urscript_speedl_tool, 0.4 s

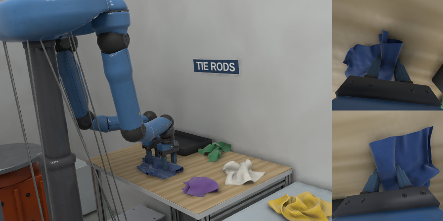R -45 669 1766, 0 100 0, -79 0 -61, 45. L -124 668 1871, 0 100 0, 79 0 61, 38. Base. Camera 1544, -2 22 98, 100 9 0

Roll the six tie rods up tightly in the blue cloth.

speedl(in_tool([0.000, 0.000, 0.001, 0.00, 0.00, 0.00]), a=5) # right
rq_move(154) # right
speedl(in_tool([0.000, 0.000, 0.000, 0.00, 0.00, 0.00]), a=5) # left
rq_move(167) # left
set_base([0.000, 0.000, 0.000])
